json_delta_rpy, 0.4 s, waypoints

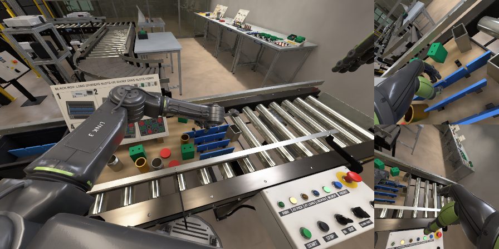R 404 -295 435, 0 0 -100, 100 0 0, 96, tips 15 -12 123, 21 106 124, 4 106 125, -13 107 122, -28 104 102. L 557 -2 47, 0 0 -100, -91 -41 0, 17, tips 15 -31 124, 24 -63 125, 6 -63 125, -10 -41 66, -22 -40 59. Base. Head 10 47. Camera 102 12 559, 67 12 -73, 17 -98 0

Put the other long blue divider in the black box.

{"right": {"position": {"x": -0.6, "y": 0.1, "z": 0.9}, "rotation": {"roll": -0.1, "pitch": -0.1, "yaw": 0.0}}, "left": {"position": {"x": -0.1, "y": -0.2, "z": -8.2}, "rotation": {"roll": 0.1, "pitch": 0.1, "yaw": -0.1}, "grip": 0.16, "thumb": {"thumb_x": 0.0, "thumb_y": -2.0, "thumb_z": 0.0}, "index": {"index_x": 0.0, "index_y": 2.0, "index_z": 0.0}, "middle": {"middle_x": 0.0, "middle_y": 2.5, "middle_z": 0.0}, "ring": {"ring_x": 0.0, "ring_y": 0.1, "ring_z": -0.5}, "little": {"little_x": 0.2, "little_y": 0.0, "little_z": 0.1}}}
